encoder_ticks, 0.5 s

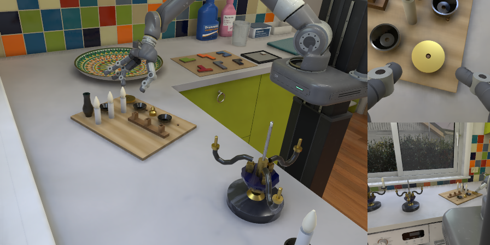R joints 56 49 18 87 22 52 -30, 643 -329 76, 50 36 -79, 59 -81 0, 72, tips 0 -48 176, 30 125 157, 0 47 178, -30 124 158. Torso joints 835. Camera 1015 836 609, -40 -76 -50, -90 44 5
2686,2603,2249,3043,2298,2638,1701,72,0,-48,176,30,125,157,0,47,178,-30,124,158,835

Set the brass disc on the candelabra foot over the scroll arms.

2666,2643,2253,3028,2319,2601,1710,72,0,-48,176,30,125,157,0,47,178,-30,125,157,835
